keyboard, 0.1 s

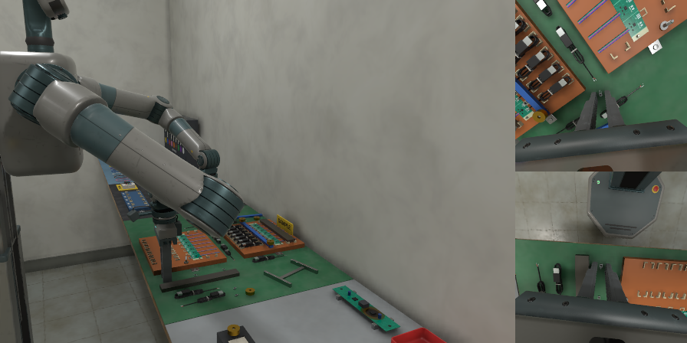R -254 546 1047, 0 100 0, -35 0 94, 18. L -182 546 1470, 0 100 0, -100 0 4, 18. Base. Camera 565, 0 22 98, 100 -1 0

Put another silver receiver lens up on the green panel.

R> f1 L> f1
